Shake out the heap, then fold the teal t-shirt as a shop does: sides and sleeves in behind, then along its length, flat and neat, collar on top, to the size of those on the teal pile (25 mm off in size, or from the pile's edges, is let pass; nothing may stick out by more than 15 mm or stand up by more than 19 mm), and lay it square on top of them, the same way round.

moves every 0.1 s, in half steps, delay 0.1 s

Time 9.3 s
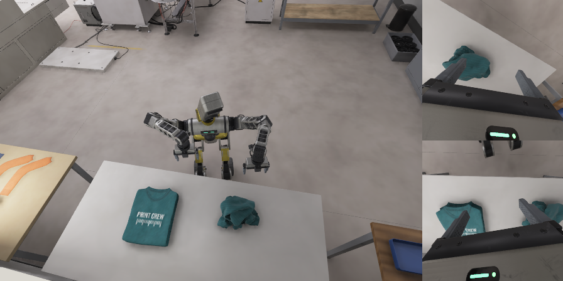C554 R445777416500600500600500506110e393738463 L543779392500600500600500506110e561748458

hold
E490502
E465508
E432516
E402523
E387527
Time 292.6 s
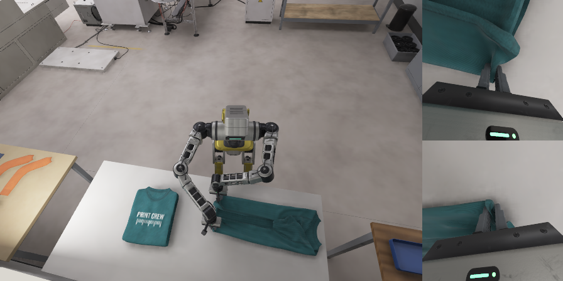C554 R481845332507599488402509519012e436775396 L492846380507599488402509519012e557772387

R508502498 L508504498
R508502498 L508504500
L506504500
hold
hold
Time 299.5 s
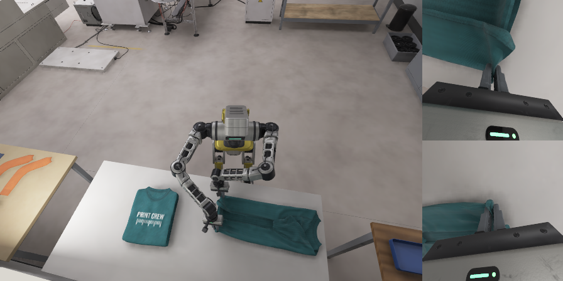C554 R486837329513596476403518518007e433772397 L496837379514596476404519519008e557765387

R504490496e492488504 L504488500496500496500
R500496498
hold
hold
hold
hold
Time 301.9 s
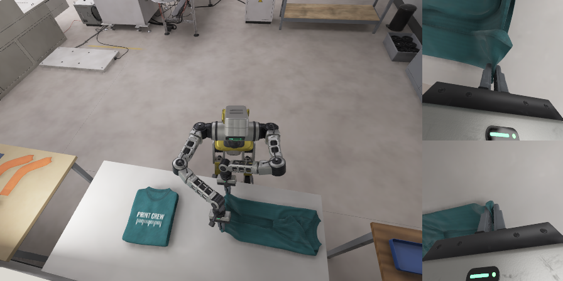C554 R496818324508591459403516518007e437762395 L506818378507591460403516519008e570752387

R539452488491502511500 L538454494492500508500e557470507
R539454488491502511500 L540456494493500510500e559476510
R541458487491502513500 L542458491495500510500
R541458487491502513500 L544458491495500510500
R545458487491500511500 L546460491493500510500
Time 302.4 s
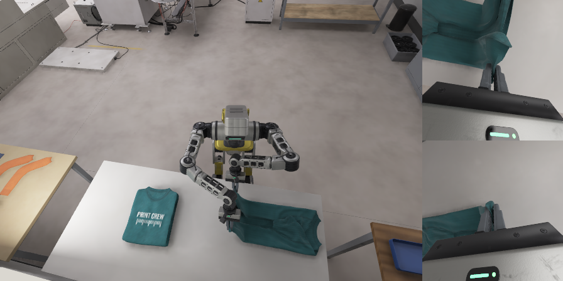C554 R507806321498588452402508519007e449755393 L517806375499588453402508518007e585745389

R545460487493500510500 L546460491493500510500
R547462487493502512500 L548462491493502510500
R547466489491502511500 L548466491494502508500
R530478492494500506500 L530478494496500506500
R508492496
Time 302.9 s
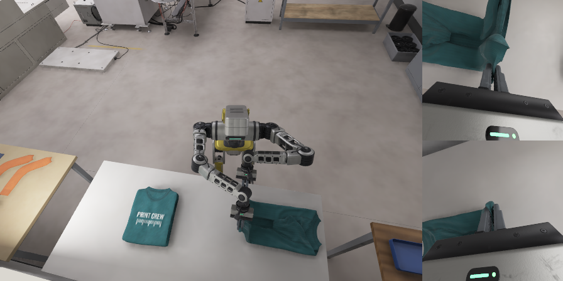C554 R519796319490584447402500519007e466750393 L529796373490584447402500519007e605743396

hold
hold
hold
hold
R494500496 L498500500 B500500501
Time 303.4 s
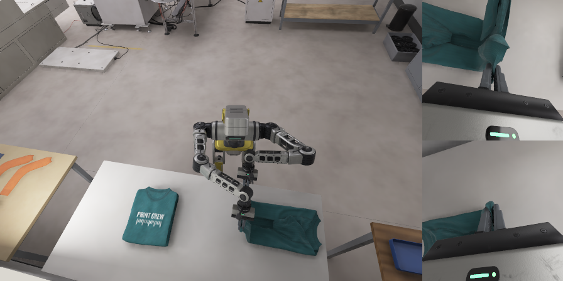C554 R519796319490584447402500519007e468750393 L529796373490584447402500519007e607743397

B500500503
R494502498498502500500 L498500500 B500500504
R494502498 L496500500502502500500 B500500505
R488500499 L492500500 B500500507
R486500499500502502500 L492502502500502500500 B500500509
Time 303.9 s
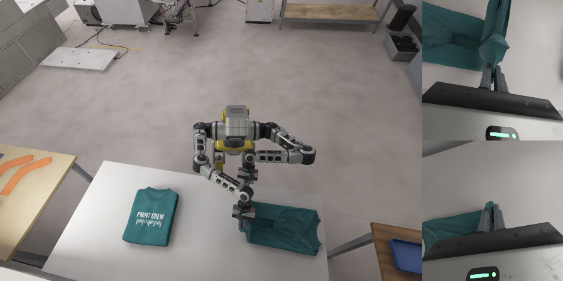C554 R520796319490584446402500518007e468750392 L530796373490584447402500518007e607743398

R484500499 L490502502500502500500 B501500510
R482500499498504500500 L488500500500504500500 B501500511
R476502499498504500500 L486500498500504498500 B500500513
R472502499500504500500 L484500500500504498500 B500500514
R470500500500506500500 L482500502502506500500 B500500515
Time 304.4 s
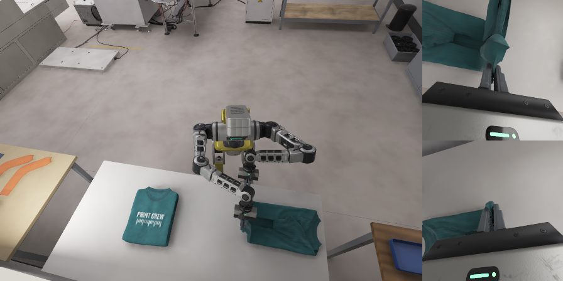C554 R522796319491584446401500517007e468749390 L531796373491584446401501517007e608743400

R468502500500506500500 L478500500502506500500 B501500516
R466502500500506502500 L478502500500506500500 B501500518
R462502499500506500500 L476502499500506500500 B501500519
R460502498498508500500 L476500499500506500500 B500500520
R456500500498508500500 L472500500500508500500 B500500521
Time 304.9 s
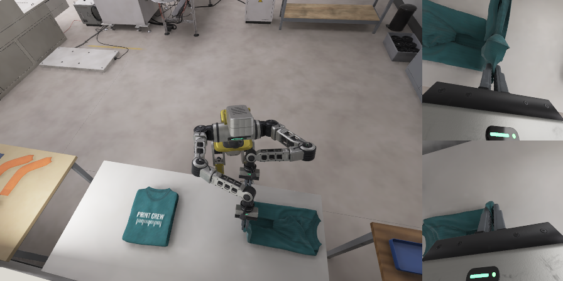C554 R524796319492584446401500516007e467749386 L533796373492584446401500515007e609743403

R456500501500508500500 L470502500502508500500e480492493 B501500521
R454502498500508500500 L470502499502508500500e479494492 B501500522
R450502497500510502500 L468500499500508500500 B501500523
R450500500500510502500 L468500500500510500500 B500500523
R449500501500510500500 L468500500500510500500 B500500524
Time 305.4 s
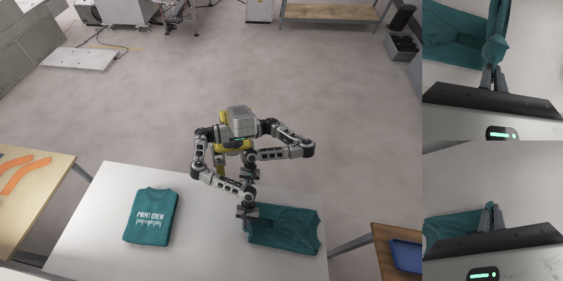C554 R525796319492584446401500515007e466748382 L533796373492584446401500515007e609742408

R445502500500510500500 L466502499500510500500 B501500524
R445502499500510500500 L466502498502510500500 B501500524
R445502498500510502500 L464502497502510500500 B501500524
R445502501498510502500 L464500498500510500500 B501500525
R445502500498510500500 L465500500500510500500 B501500525
